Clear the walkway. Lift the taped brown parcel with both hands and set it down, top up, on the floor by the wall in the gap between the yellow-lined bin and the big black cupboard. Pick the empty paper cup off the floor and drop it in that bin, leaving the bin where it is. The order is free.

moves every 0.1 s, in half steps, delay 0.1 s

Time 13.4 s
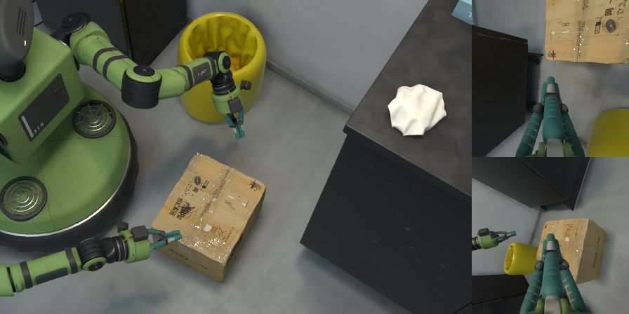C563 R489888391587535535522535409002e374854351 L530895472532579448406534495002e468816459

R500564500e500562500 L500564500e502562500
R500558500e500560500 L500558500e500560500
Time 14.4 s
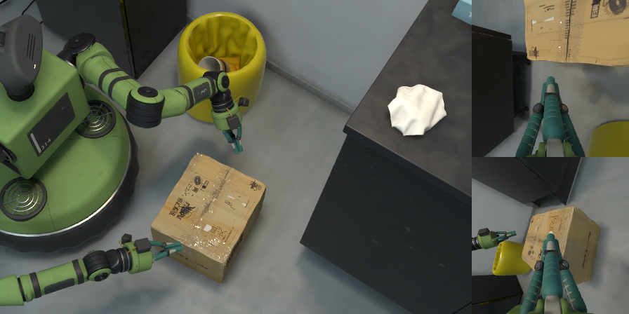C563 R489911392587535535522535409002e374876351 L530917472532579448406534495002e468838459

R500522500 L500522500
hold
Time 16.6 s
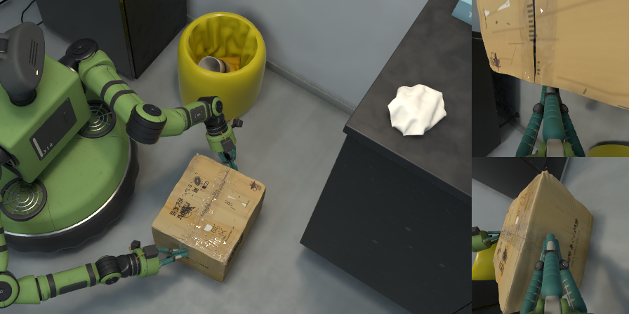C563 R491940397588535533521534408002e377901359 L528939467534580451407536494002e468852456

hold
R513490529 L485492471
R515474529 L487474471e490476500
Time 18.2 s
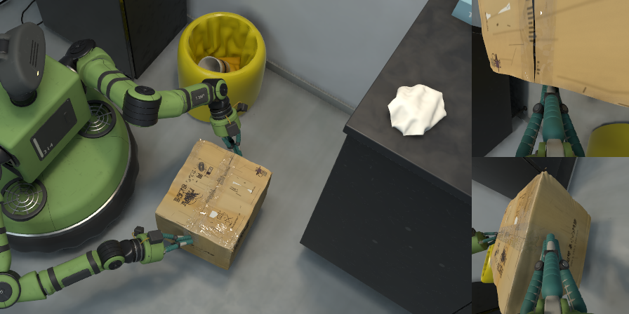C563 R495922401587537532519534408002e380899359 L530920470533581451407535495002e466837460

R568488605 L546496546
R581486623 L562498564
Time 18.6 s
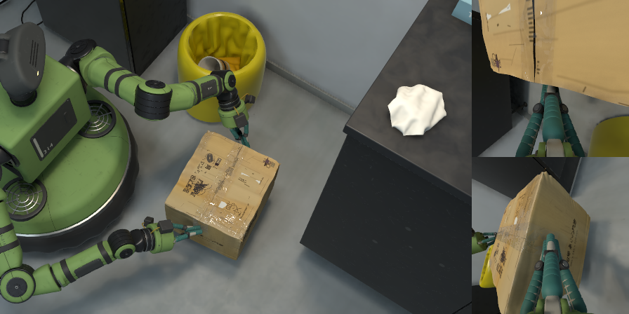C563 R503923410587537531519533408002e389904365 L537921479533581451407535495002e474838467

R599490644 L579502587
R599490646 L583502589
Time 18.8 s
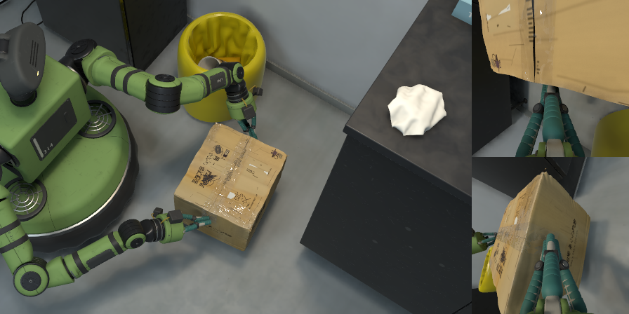C563 R510923418587537532519533408002e396906371 L544921487533581451407535494002e480841473

R599492646 L583504589492504502500
R599492646506492494500 L585506587
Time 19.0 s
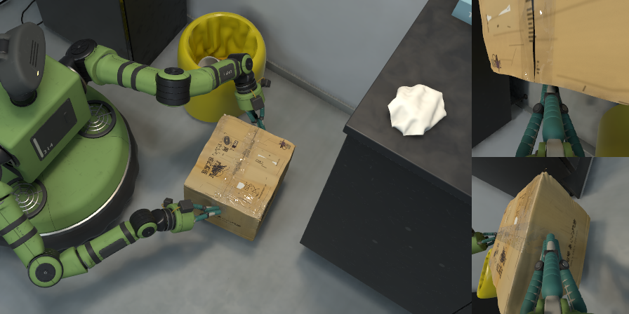C563 R517924427587537532520533408002e404908378 L550922495533581451406535494002e486843481

R599496644 L585508585
R593500636 L579514579
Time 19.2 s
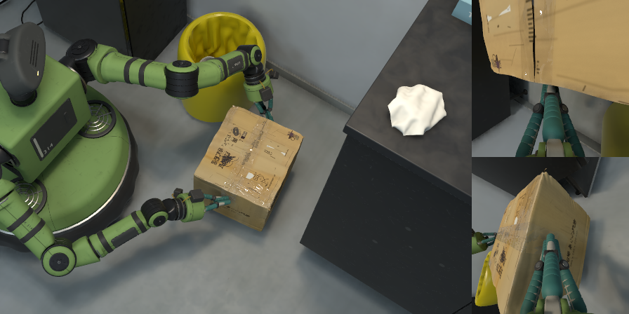C563 R525925437587537533520534408002e415908389 L559923506533581451406534494002e492850494

R583508627 L571520569
R570516613 L560530554
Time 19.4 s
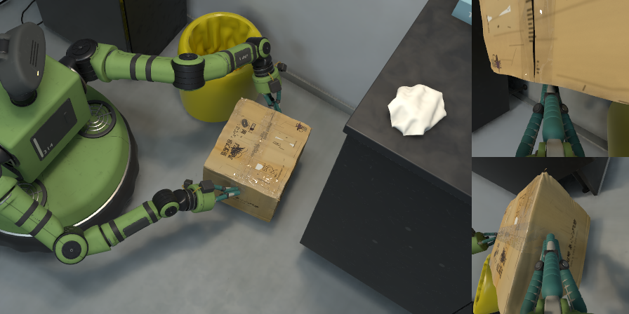C563 R531927443587537533521534408002e418907394 L564924512533581451406534494002e494852499

R558522598 L551536540492504498500
R545528584504494494500 L537542523
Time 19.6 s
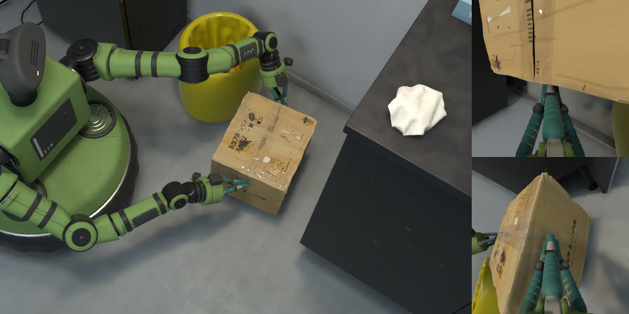C563 R537930451587537533521534408002e425904405 L570928520533581451406534494002e497861512

R533530569 L526544509
R522526555 L514540495
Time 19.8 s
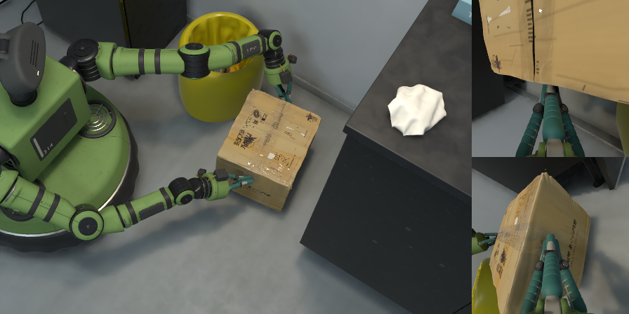C563 R540934455587537534521534408002e427903411 L573932524533581451406535494002e497866518

R514520545 L507532484
R509512538 L501524478
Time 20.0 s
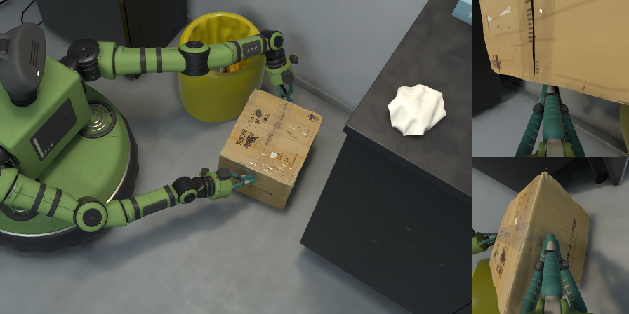C563 R542937457586537534521534408002e428902413 L574935526534581451407535493002e497868520

R505504534 L499516474
L497510470
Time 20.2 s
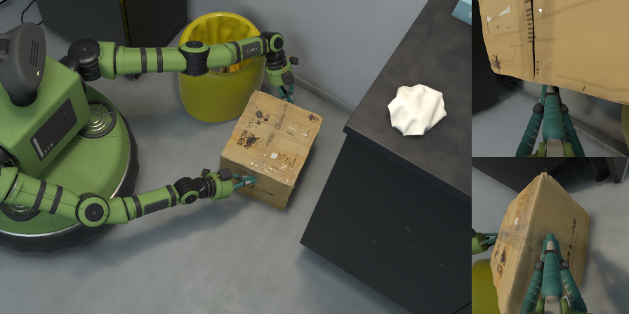C563 R542940457587537534521534408002e429902415 L575938527534581452407535493002e496871522

R501496530
hold
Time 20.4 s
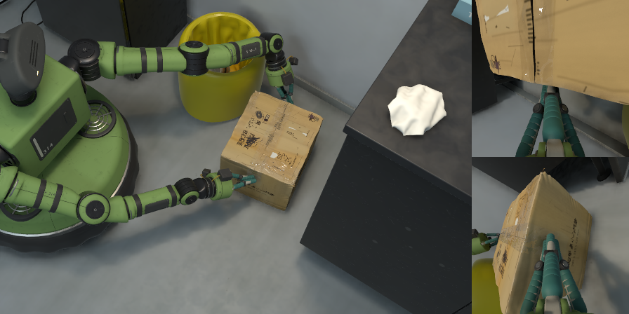C563 R543940458587535534522535409002e429901416 L575939527535581452407536493002e496872523

hold
hold
R498498512 L501500484
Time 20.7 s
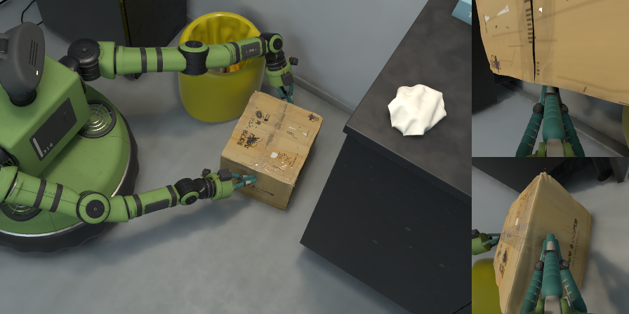C563 R543940458587535535522535409002e429901417 L575939527535580452407536493002e496873523

R494500496 L506496500
R483502471 L508468508
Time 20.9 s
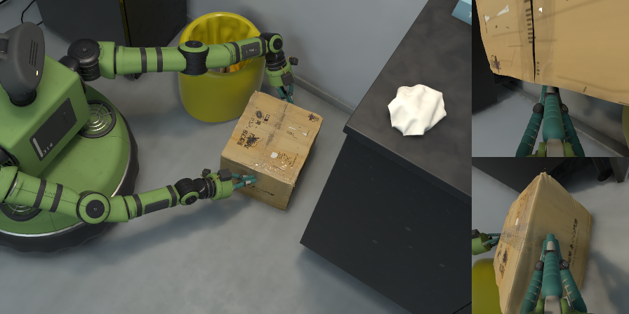C563 R543940458587535535522535409002e429901416 L575939527534580451407536493002e495874526

R470504447 L510434510498502502500
R455510418 L508396502504498506500
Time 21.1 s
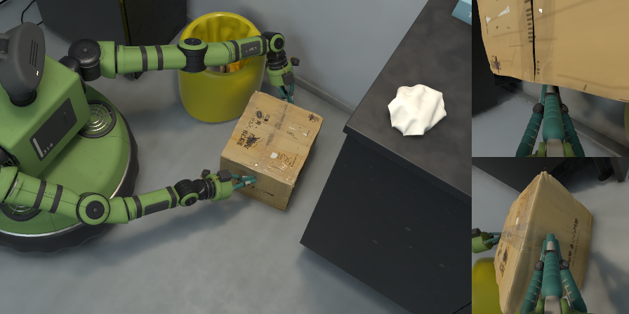C563 R542940458587534536524535410002e429901415 L575939527533579449406535495002e495876529

R440516404500500500540 L500376492514494511500
R428528401500500500540 L489372468523492519500
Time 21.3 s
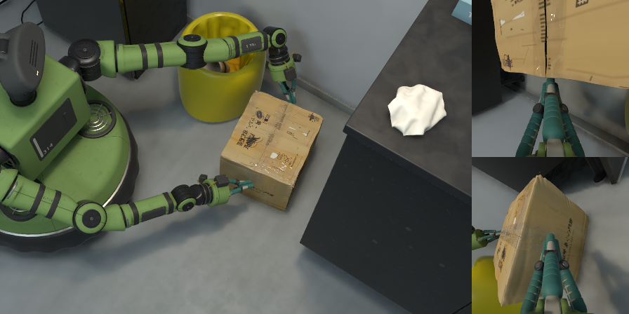C563 R539941452587534536524535409002e426904408 L576932528532579449406534494002e495872529

R422534401500500500540 L476376447531490527500
R417542407500498500540 L463388423539492531500
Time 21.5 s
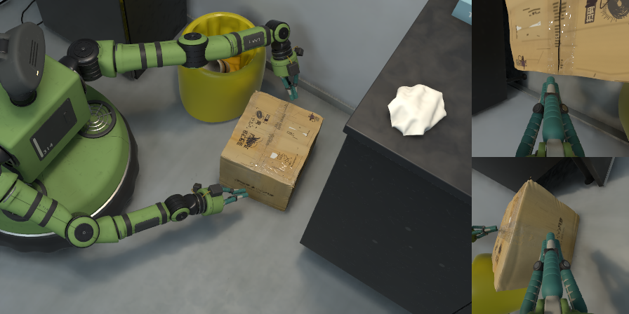C563 R533943443587535536523535409026e418909396 L576921525529584454405530494002e497860519

R415546411500498500540 L452404404541492534500
R413550415500498500540 L442426388543496532500
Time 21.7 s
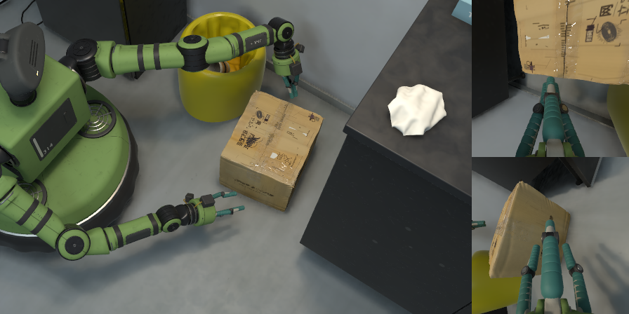C563 R527946435587535536524535409058e412911389 L573912520523590463403522494002e496854510

R415552417500500500537 L435444377543498532500
R425544427 L429466369543502530500
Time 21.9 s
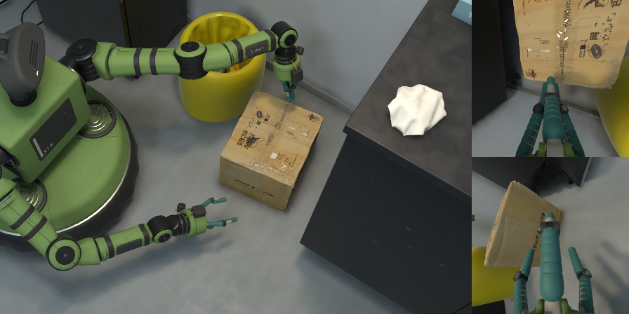C563 R520950429586535536524535409099e406912384 L569906511516595473401515495002e494850499

R440534440 L427482365541506528500
R461520461 L425498365541508526500
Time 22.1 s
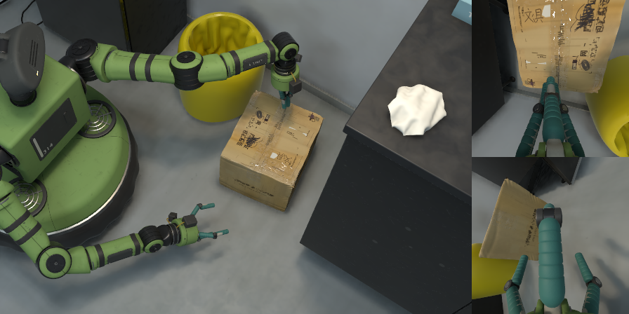C563 R515953423587535536524535409102e401913380 L564903501508598484400508497002e491850490

L425512367539512523500
L425524369539514521500
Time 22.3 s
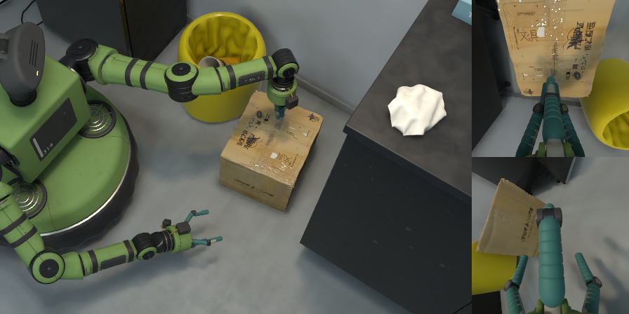C563 R512955420587535536524535409102e400913378 L560903494503600491400503499002e490850485

L425536371539518517500
L427548375540520513500
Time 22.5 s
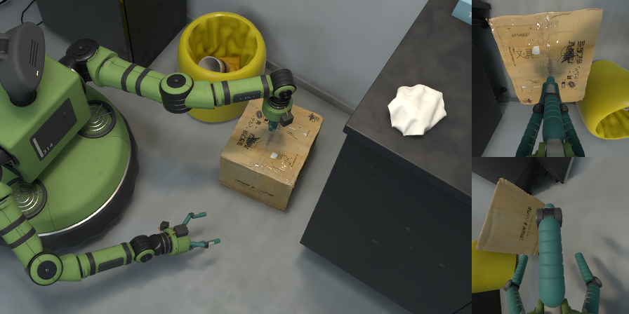C563 R511955419587535536524535409102e399912378 L554904484497600502400497502002e486852478

L426562379540524511500
L430576389540526507500
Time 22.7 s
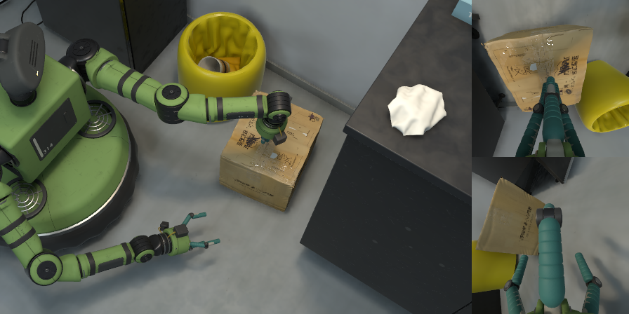C563 R511955419587535536524535409102e399912378 L548908472493599515401491508002e481857469

L434590399540528505500
L439606418540528499500
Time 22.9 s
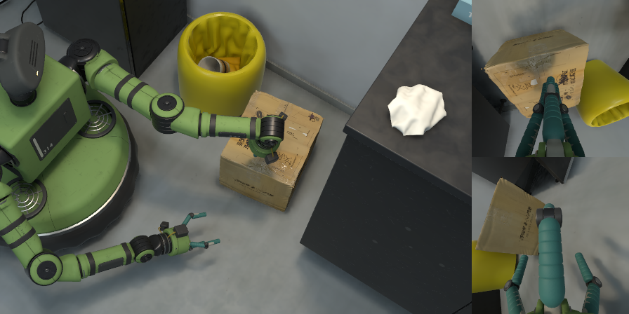C563 R511955419587535536524535409102e399912378 L544912465492597523401489512002e480859467

L446620436540530497500
L457634460534528495500
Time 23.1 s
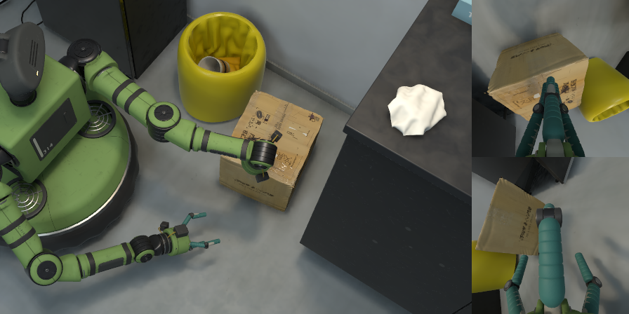C563 R511955419587535536524535409102e399912378 L538922457494593537403486519002e476868462

L469638485528524495500
L480626503518516495500
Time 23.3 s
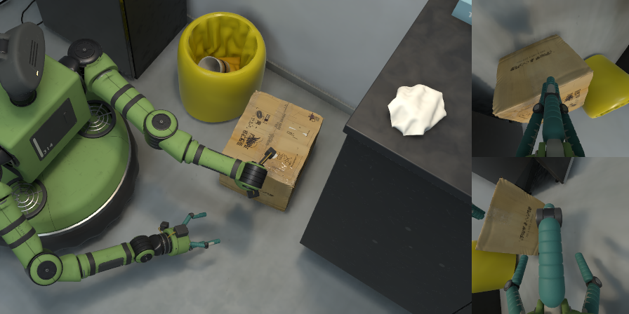C563 R511955419587535536524535409102e399912378 L535932454498589546404485525002e475875461

L489602514
L495566514
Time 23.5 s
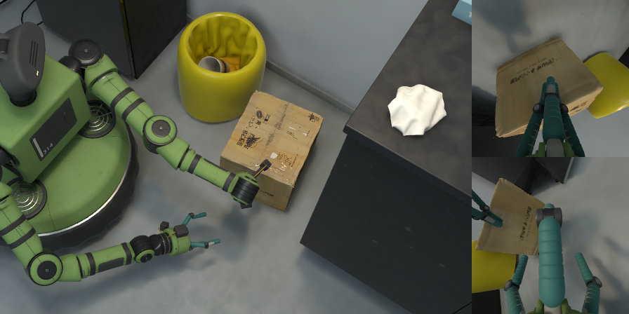C563 R511955419587535536524535409102e399912378 L533940454500587550405484528002e474878461

hold
hold
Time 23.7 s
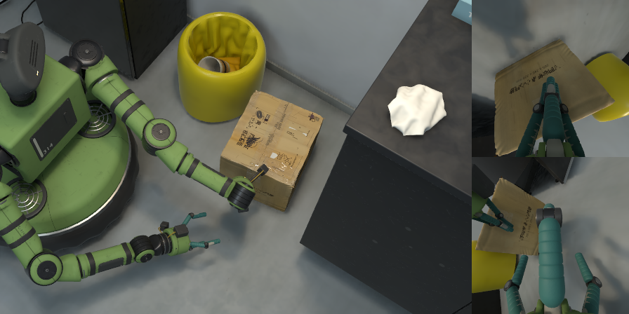C563 R511955419587535536524535409102e399912378 L533946455502586551405485529002e474882462

hold
hold
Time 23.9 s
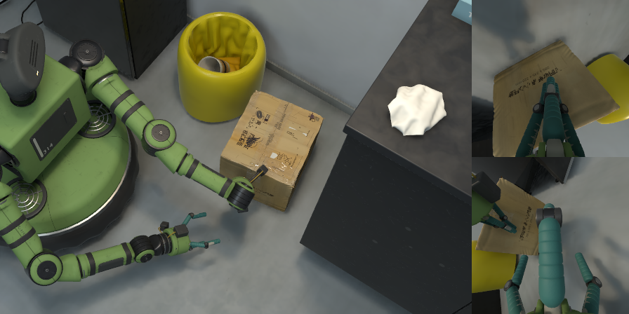C563 R511955419587535536524535409102e399912378 L533948455502586551405485529002e473883462

L512500512
L521498525500500502500
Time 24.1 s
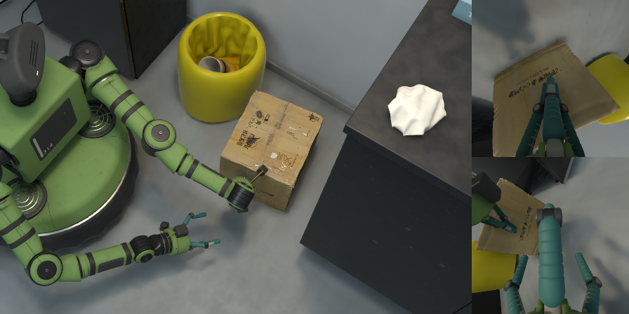C563 R511955419587535536524535409102e399912378 L533948455502586551405485529002e473883462

L531498537500498502500
L532498545
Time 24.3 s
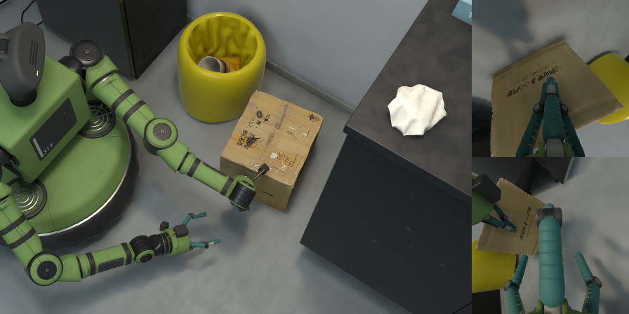C563 R511955419587535536524535409102e399912378 L535948458502586551406484529002e476883464

L538500559
L545500574
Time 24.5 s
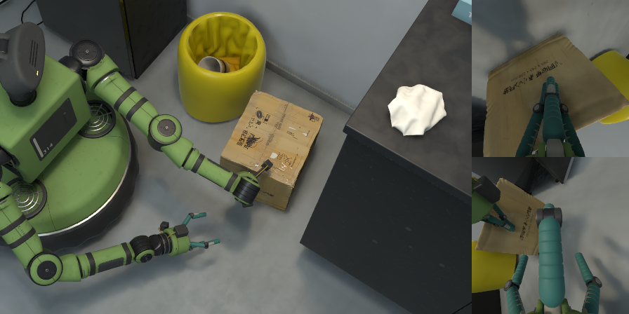C563 R511955419587535536524535409102e399912378 L536948460501586551405484529002e477883466

L553500592
L556500598
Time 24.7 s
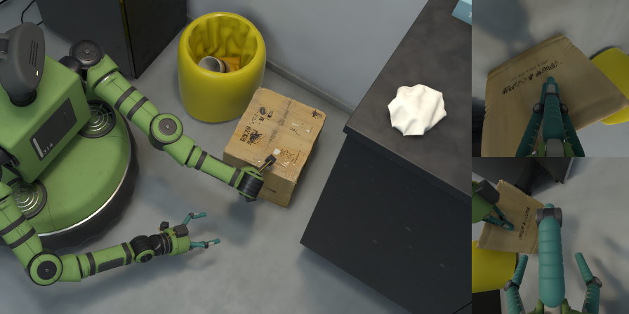C563 R511955419587535536524535409102e399912378 L540948466501586551405484528002e478883467

L556500600
L556500600
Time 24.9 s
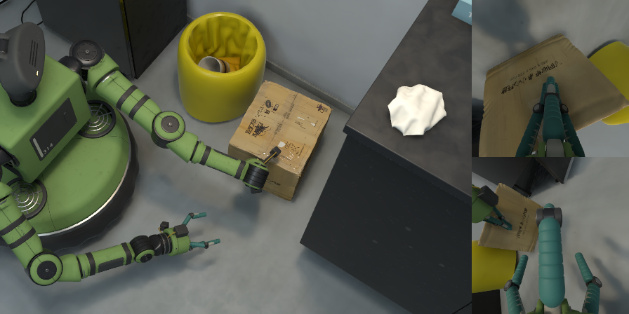C563 R511955419587535536524535409102e399912378 L544948474501586551405484528002e481883470

L556500600
L554500596
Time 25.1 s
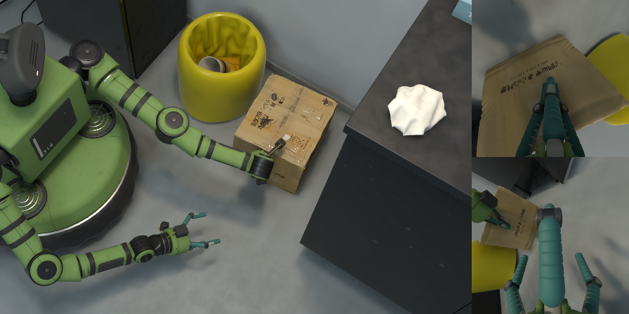C563 R511955419587535536524535409102e399912378 L548948482500586551405484528002e484883475

L549500586e552498600
L537500571e539498580
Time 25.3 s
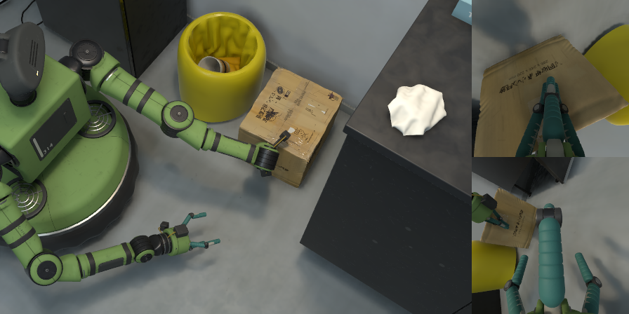C563 R511955419587535536524535409102e399912378 L551948487500586551405484528002e485883478

L524500549
hold
